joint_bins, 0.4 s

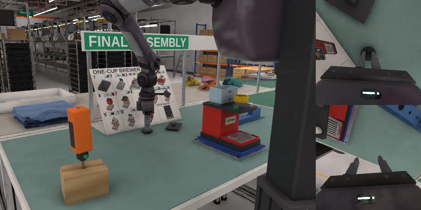R joints 116 56 -130 121 -67 3 -88, 397 -249 196, 0 0 -100, 86 -51 0, 58. L joints 86 32 -129 72 -50 8 -136, 529 256 25, 0 0 -100, -100 1 0, 16. Torso joints 841. Base. Camera -522 366 374, 96 -14 -23, -14 -99 1

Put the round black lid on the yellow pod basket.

128 128 128 128 128 128 128 134 137 132 129 139 122 127 129 19 128 128 128 128
